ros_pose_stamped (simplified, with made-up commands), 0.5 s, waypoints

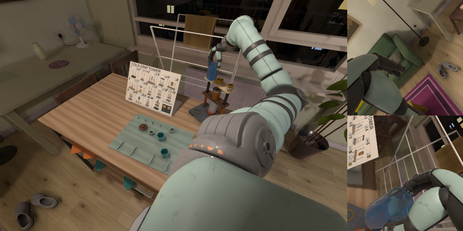R 150 -739 375, -1 1 -100, 71 -71 -1, 48, tips 13 8 104, 20 69 105, 5 68 105. L 460 318 527, 0 0 -100, -100 0 0, 81, tips 13 10 103, 18 -89 104, 3 -90 105. Base. Head -63 46. Camera 29 -73 698, 31 -62 -72, -89 -46 0
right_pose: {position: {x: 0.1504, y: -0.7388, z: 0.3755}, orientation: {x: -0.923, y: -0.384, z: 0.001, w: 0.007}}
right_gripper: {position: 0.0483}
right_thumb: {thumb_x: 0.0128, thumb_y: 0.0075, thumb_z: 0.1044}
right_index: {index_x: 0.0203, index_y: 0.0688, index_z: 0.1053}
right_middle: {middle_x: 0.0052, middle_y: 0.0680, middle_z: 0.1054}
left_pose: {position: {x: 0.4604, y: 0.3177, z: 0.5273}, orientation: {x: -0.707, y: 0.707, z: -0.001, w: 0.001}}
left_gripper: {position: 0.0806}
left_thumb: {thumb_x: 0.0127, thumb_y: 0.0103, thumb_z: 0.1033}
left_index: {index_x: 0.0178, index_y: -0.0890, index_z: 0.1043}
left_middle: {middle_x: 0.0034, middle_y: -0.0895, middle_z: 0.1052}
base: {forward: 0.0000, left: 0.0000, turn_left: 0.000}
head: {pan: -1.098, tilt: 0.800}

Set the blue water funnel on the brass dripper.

right_pose: {position: {x: 0.1115, y: -0.7991, z: 0.3696}, orientation: {x: -0.923, y: -0.384, z: 0.006, w: 0.007}}
right_gripper: {position: 0.0338}
right_thumb: {thumb_x: 0.0135, thumb_y: 0.0191, thumb_z: 0.1036}
right_index: {index_x: 0.0192, index_y: 0.0633, index_z: 0.1045}
right_middle: {middle_x: 0.0052, middle_y: 0.0617, middle_z: 0.1044}
left_pose: {position: {x: 0.4603, y: 0.3172, z: 0.5274}, orientation: {x: -0.708, y: 0.707, z: -0.001, w: 0.002}}
head: {pan: -1.096, tilt: 0.799}
